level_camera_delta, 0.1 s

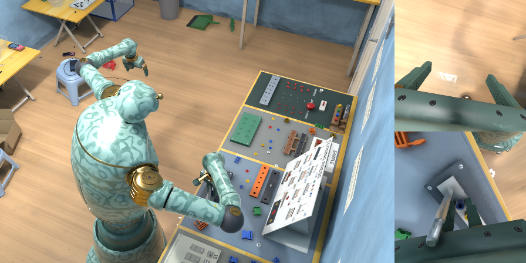R 78 1435 984, 1 100 0, -72 1 69, 23. L -332 1381 1763, 9 97 24, 93 0 -38, 110. Base. Camera 1479, 1 73 68, 100 -1 0

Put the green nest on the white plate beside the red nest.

R501490500500500500507 L500500500 B500500500
